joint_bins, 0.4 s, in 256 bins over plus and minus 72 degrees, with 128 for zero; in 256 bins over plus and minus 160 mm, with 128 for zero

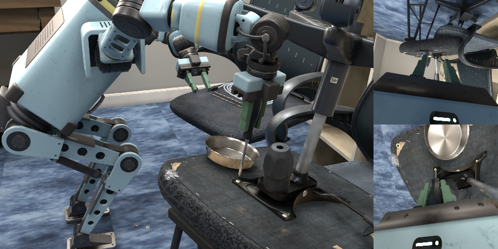R joints 43 126 -30 64 135 -90 34, 365 -723 815, -9 6 -99, 95 31 -7, 26. L joints 120 6 -85 111 57 -41 25, 419 -227 707, 4 -87 -50, 100 5 0, 40. Torso joints 122. Camera -22 -1484 1227, 27 86 -44, 96 -29 1

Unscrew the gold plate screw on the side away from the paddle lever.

118 137 118 127 146 135 207 0 128 128 128 128 128 128 128 94 127
